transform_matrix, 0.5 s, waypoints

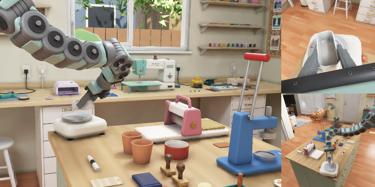R 485 407 140, -39 63 -67, 82 57 6, 44. Camera 187 -954 423, 37 91 -17, 93 -37 2
matrix: -0.424 0.819 -0.386 0.485 0.529 0.570 0.629 0.407 0.735 0.063 -0.675 0.140; gripper: 0.044

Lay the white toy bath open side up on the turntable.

matrix: -0.292 0.868 -0.401 0.470 0.499 0.496 0.710 0.431 0.816 0.007 -0.578 0.103; gripper: 0.039
